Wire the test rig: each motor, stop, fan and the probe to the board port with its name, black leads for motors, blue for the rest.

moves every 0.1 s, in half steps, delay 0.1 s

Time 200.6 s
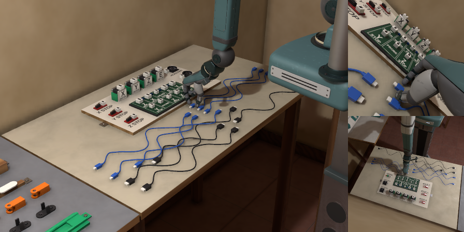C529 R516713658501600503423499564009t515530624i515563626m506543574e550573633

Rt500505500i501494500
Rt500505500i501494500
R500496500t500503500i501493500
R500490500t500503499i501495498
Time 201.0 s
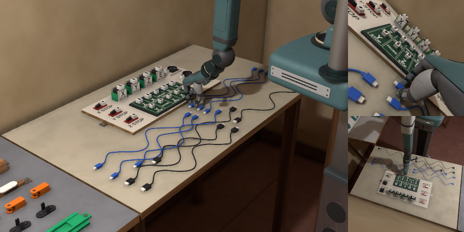C529 R516713658501600503423499564002t515534625i516559626m506543574e550573633

R500478500t501508497i502491496m500500498
R500468500t501513495i502488494m500500497
R500476500i502489496m500500497
Rt501513496m500500497
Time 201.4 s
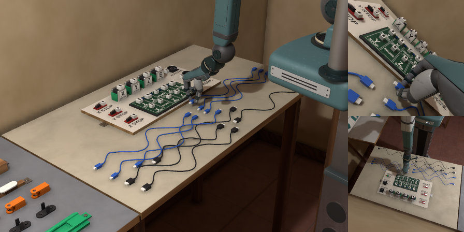C529 R516708658501600503423499564001t515534624i516557625m506543572e551569632

R500500500m500500497
Ri501488496m500500497
R501496503
R498488508498508504500t502511497m500500497
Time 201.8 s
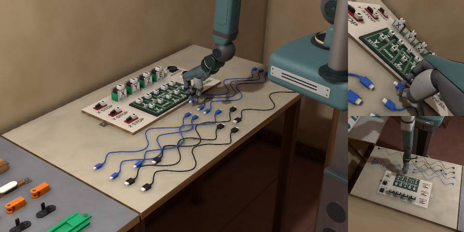C529 R516708658501600503423499564000t515535624i516557626m506544569e551568632

R495476518495516509500
R493464526492522514500
R492458532492526516500t503512496m500500497
R493462535491528518500
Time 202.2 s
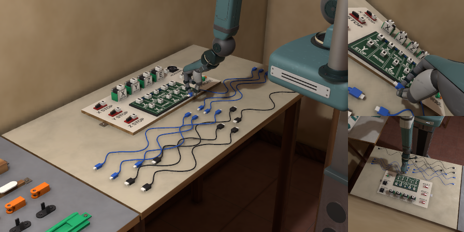C529 R515702662494600499431497573001t515535624i516557626m506544566e553565632

R492470536491530520500
R493480535491530520500t502512496m500501498
R493486535490528519500
R492490536490528519500
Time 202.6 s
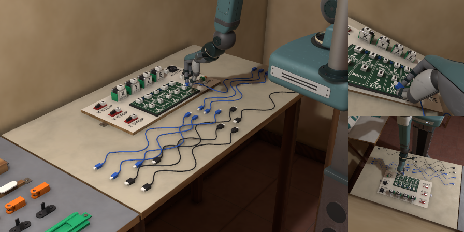C529 R513697669480598495448494585001t516535624i516557626m506544564e556562633

R492494536491528520500
R493498535490528522500
R493504535490528522500
R495514536490528522500
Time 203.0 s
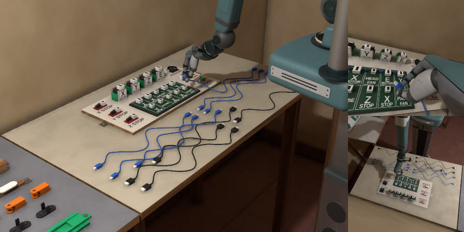C529 R510695676465593494467494594001t516535624i516557626m506545563e557564635

R495522536491526520500
R496528529492520516500
R496530520493514512500
R494528511498508508500
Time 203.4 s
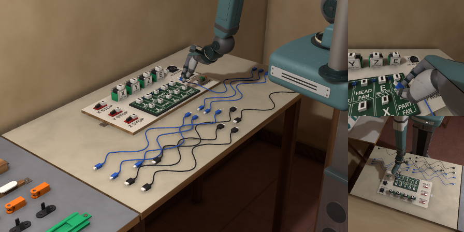C529 R508700682452588494484497599001t516535624i516557626m506545563e557570639

R494526503
R494524499
R494520499500498500500
R496518498
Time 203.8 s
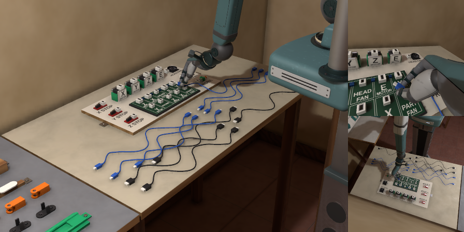C529 R507705683450586495486498599001t516535624i516557626m506545563e556576640

R500516500
R500516500
R503516499t499511497
R503512499
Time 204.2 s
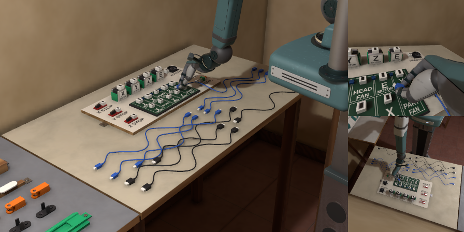C529 R506707683450586495485497599001t519535624i516557626m506545563e555579641

R502504501t497512497
R503494499
R503484499501498498500
R504476497505490491500
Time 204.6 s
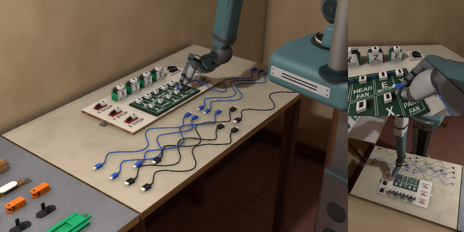C529 R506707683450586495485498599001t518535625i516557626m506545563e555579641

R507472495510482485500
R510474494515478481500
R509480496516476479500
R504484500518476480500
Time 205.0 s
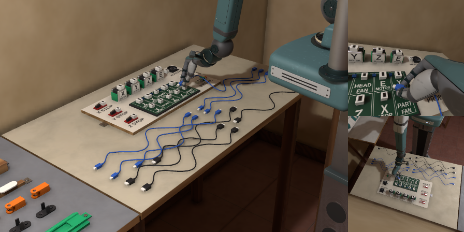C529 R509702682460592496473492596001t516535625i516557626m506545563e556574640

R504488502518476480500
R504492502519476481500
R503496504519476481500
R503498504520476484500
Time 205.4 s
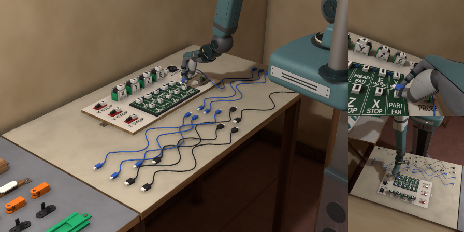C529 R510700683473596503455485588001t516535625i516557626m506545563e557570639

R502498505520476484500
R503498504520476484500
R503500504522476484500
R505500503521478486500
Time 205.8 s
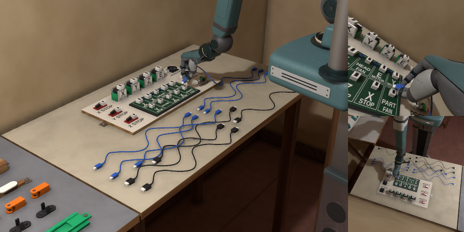C529 R511700684483598513439479576001t516535625i516557626m506545563e557570639

R505502503520482488500
R504500502511488492500
hold
R500500500500500500500
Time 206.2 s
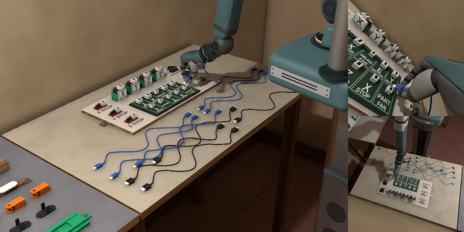C529 R512700685489597522429476567001t516535625i516557626m506545563e557571639

hold
R500502500t500514495i502487495
R501506503
R502512505
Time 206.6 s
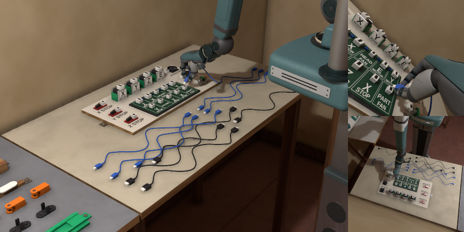C529 R512700685489597522429476567001t515535625i516557626m506545563e557571639

R501514507i502486495
R502512505
R506508497
R509504491500500500500
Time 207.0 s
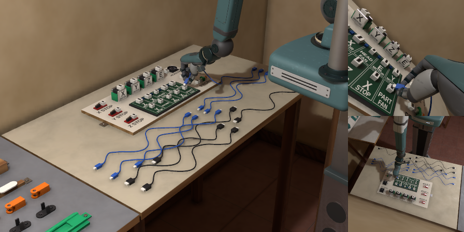C529 R512703686489597523430476567001t515535624i516557626m506545563e556573640

R502502496
R494502503
R497502501
R504502493
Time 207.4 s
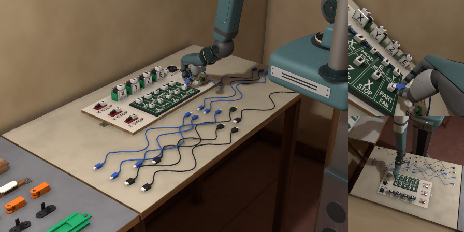C529 R512703686489597523430476567001t514536624i516557626m506545563e556573640

R500502496
R493504501
R496504498
R505504491
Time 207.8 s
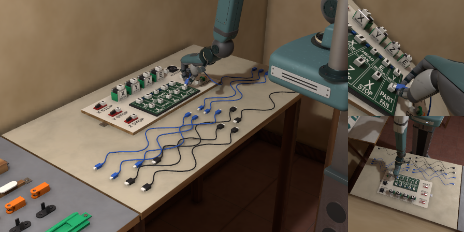C529 R512703685488597523430476567000t513536624i516558626m506545563e556574640

R504504493500500500500
R497504496
R492504498494498494500
R490502497488498489500t503512496i503485494
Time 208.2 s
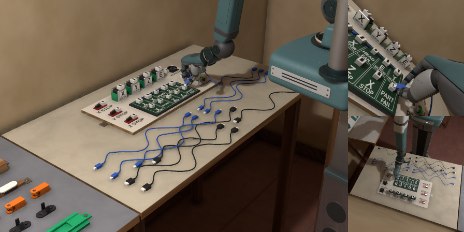C529 R512703685488597522430476567000t514536624i516558626m506545563e556573640

R488500493485498485500
R487500491485496485500
R487502491485496485500
R489504492484500487500
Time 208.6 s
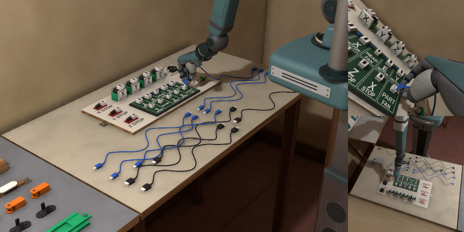C529 R511702684497599513427489567000t514536624i516558626m506545563e556571638

R493504492483510498500
R496504491486518506500
R497506494495506502500
R496506498504490493500
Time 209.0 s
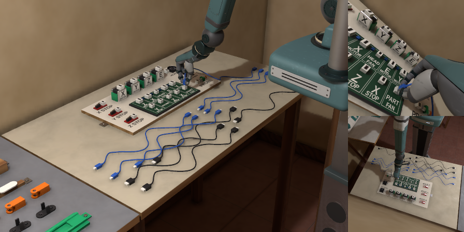C529 R509703682498600503431496573000t514536624i517558626m506545563e556570637

R497508501505490496500
R499510502500502500500
hold
hold
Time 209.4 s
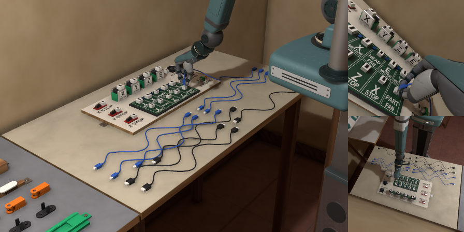C529 R509703683500600505429496570001t514535624i517557625m506545563e556570637

R500508500
hold
Rt503518494i503482493
Rt504530487i505470485m500500501
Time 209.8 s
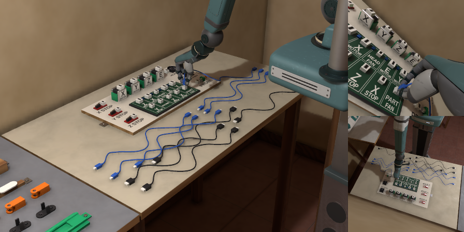C529 R509703683500600505429496570001t514535624i517557625m506545563e556570638

Rt506540478i507461475
R501510498501496498500
R501514498502494496500
R501516498497502501500t508540478i508461475m500500499
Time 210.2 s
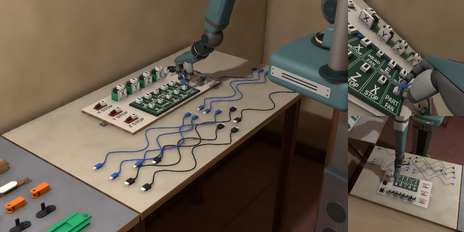C529 R509703683500600506428496569000t513536624i517556625m506545564e556570638

R503518499493510505500
R503520499497502501500
R504520497503492495500
R502520496
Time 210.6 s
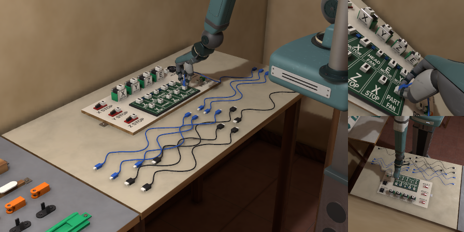C529 R509704683500600505429496571000t513536624i516556625m506545563e555571638

R504520497498502499500
hold
R504518497497502501500
hold
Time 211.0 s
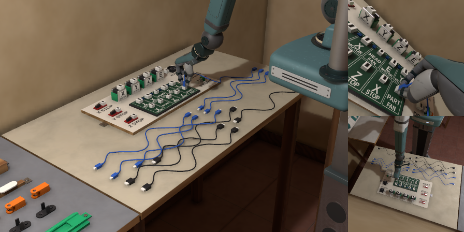C529 R509705683500600505429496570000t513537624i516556625m506545563e555572638

R504518497498500499500
R503516499t508539479
R500510500502494496500t506530486i506470484m500500502
R500502500504490493500t504510496i502490495m500498504
R502498501503492495500t502495500i499506500m500499509
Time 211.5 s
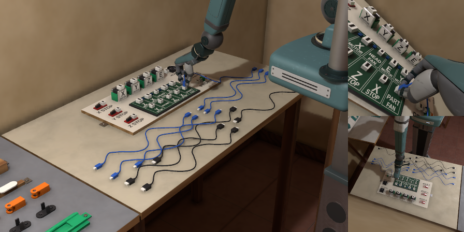C529 R509704683501600506428496569000t513536624i516556625m506545564e555572638

R501490503t502493501i499508500m500499506
R499474502t501492501i498508500m500500505
R500458500m500500504
R505442503t500498500i499501500m500500503
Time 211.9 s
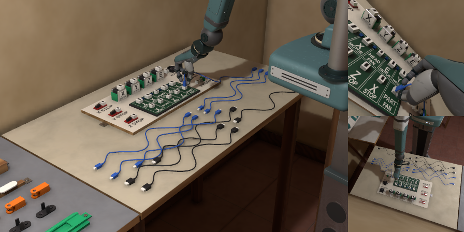C529 R509701683502600507426497567009t515529624i515564625m506543571e556570637

R513428509503500499500i500499500m500500502
R537428524506498497500t500501500
R562438537513498493500i500499500
R581462552516498491500
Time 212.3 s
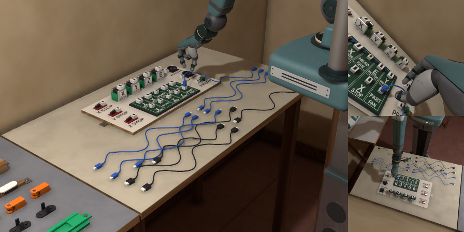C529 R514687686504599511426496567010t515529624i515564625m507543574e561558635

R592486560517498489500
R597504565518500487500
R598514563518500487500
R598522563516500486500
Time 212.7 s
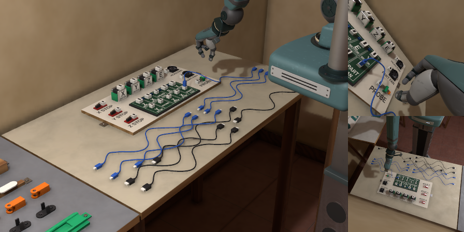C529 R532685699511597523425493565010t515529624i515564625m507543574e570554639

R598526563517500484500
R598532563517500484500
R596534562516500483500
R595536560516500483500
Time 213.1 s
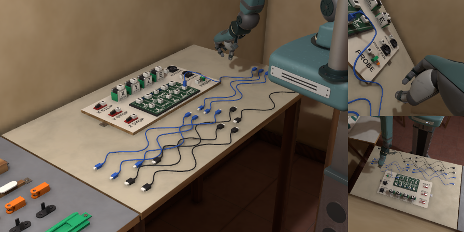C529 R552690712521592534424493564010t515529624i515564625m507543574e578560647

R594536561517500482500
R594538561515500481500
R592540558512500482500
R578536548511500483500
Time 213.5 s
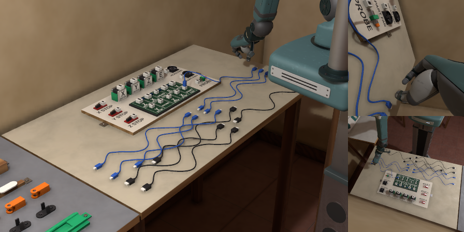C529 R571698724532585543423497564010t515529624i515564625m507543574e587568655

R559532538509500487500
R534518521
R514506508
hold
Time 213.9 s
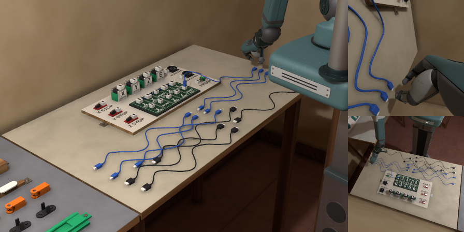C529 R581703731538580547423499563010t515529624i515564625m507543574e593576659

hold
R495508502501498498500
R490516502503496499500
R485524503503496499500
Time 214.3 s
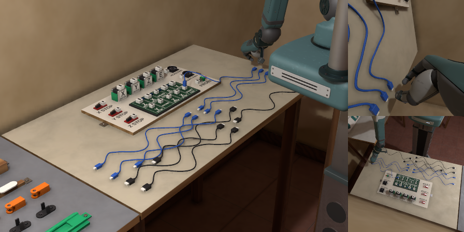C529 R581704731538579548422499563010t515529624i515564625m507543574e593577659

R485528503503496499500
R492528507
R500528509
R506524514500502500500
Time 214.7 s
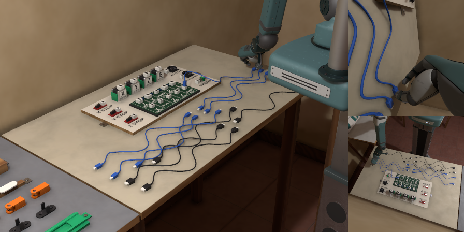C529 R579709733537578550421499561010t515529624i515564625m507543574e591583660

R510524512
R507516508
R503510504
hold
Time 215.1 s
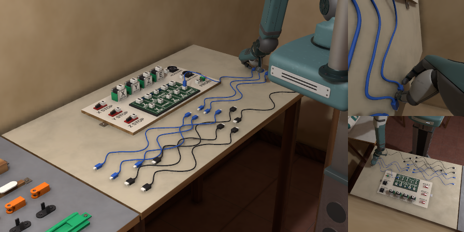C529 R580713735538578549422499562010t515529624i515564625m507543574e592588661

R500502500
hold
R500502500
Rt501500500
hold
Rt501505500i500496500
hold
Ri501496500
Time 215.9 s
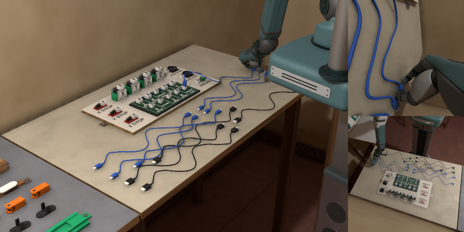C529 R580713735538578549422499562009t514530624i515564625m507543574e592588661

Rt501505500i501495500
Rt501505500i501495500
Rt501505500i501494500
Rt500502499i500497499
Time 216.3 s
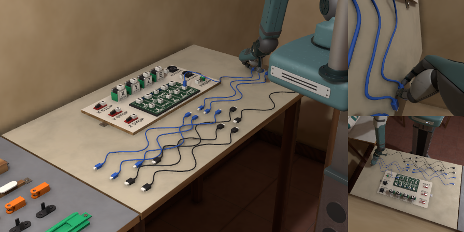C529 R580713735538578549422499562002t515535625i516560626m507543574e592588661

Rt501506498i501493498m500500499
Rt501510496i502489496m500500497
Rt501512496i502487495
Rt501512496i502486495m500500497
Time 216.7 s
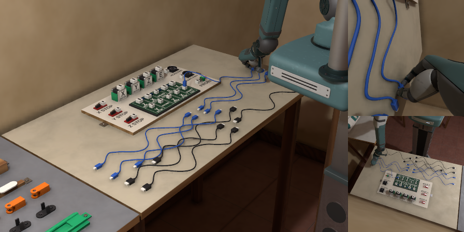C529 R580713735538578549422499562000t515536624i516559626m507544573e592588661

Rm500500497
Ri502487496m500500497
R501496498m500500497
R501490498
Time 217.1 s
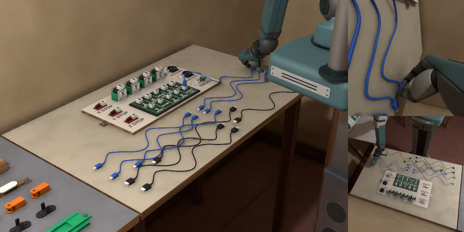C529 R580713735538578549422499562000t515536624i516559626m507544569e592588661

R500476500t502510497i502489496m500500497
R500468500t501506499i501493498m500500497
R500476500t501505499i501494498
Rm500501499
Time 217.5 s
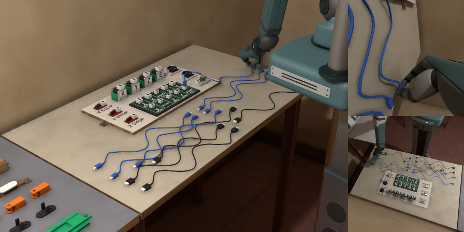C529 R580709735538578549422499562000t515536624i516558626m507544566e592584661

Rt501507498
Rm500500501
R498494499
R488474496500498500500
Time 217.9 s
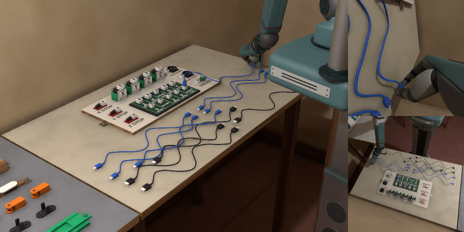C529 R580708735538578549422499562001t515535625i516559626m507545565e592583661

R474448493500494500500
R454424489501490498500
R437416482501486498500
R415432477503484499500
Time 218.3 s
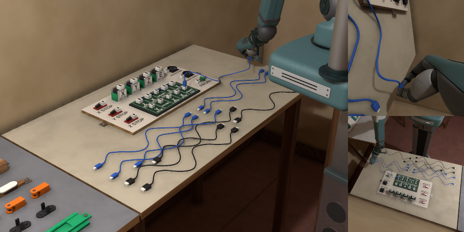C529 R575699733536578551419499559001t515536625i516559626m507544566e590575658

R399456473502480501500t501508498i501493498
R389480470502478501500t501506498i501494498m500500499
R385492468503478499500
R384496468503478499500
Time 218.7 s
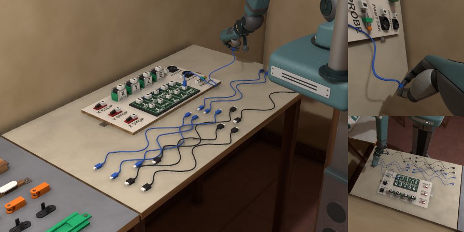C529 R556689728530577556412499548001t515536625i516559626m507544566e581567652

R382498467503478499500m500500501
R382498467503478499500
R382498467502478501500
R382498467502478501500
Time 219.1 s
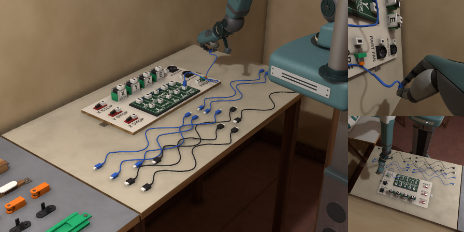C529 R532688722521576562406499533001t515535624i516559626m507544566e570568647

R382498467502480501500
R382496467504480502500
R382498467504480502500
R384504468503480499500t501507498
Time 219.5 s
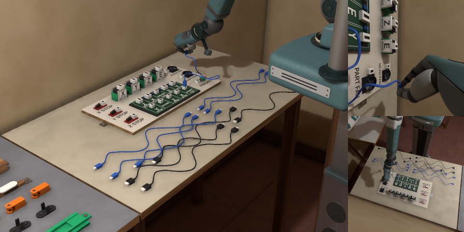C529 R508687716511575565402498519001t515535624i516559626m507544566e560571642

R390512469503482499500
R417526474502486501500
R449536484t501508498i501492498m500500499
R478536495t501509497i501491497m500501498
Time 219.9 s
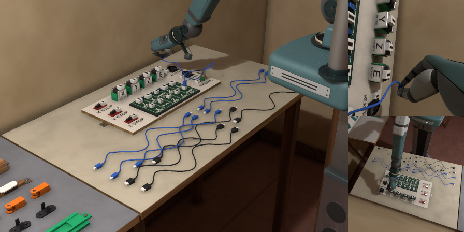C529 R487690711503574568400498507001t515536624i516559626m507544566e552579638

R492528502t501506498i501494498
R497522505
R500520504m500499501
R501518503
